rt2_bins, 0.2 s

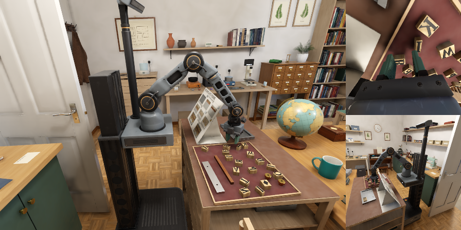R 522 -84 64, 1 0 -100, 72 -69 1, 40. Base. Camera 153 -907 574, 3 93 -38, 100 -5 -3

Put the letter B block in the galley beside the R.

0 113 125 128 128 128 116 146 128 128 128
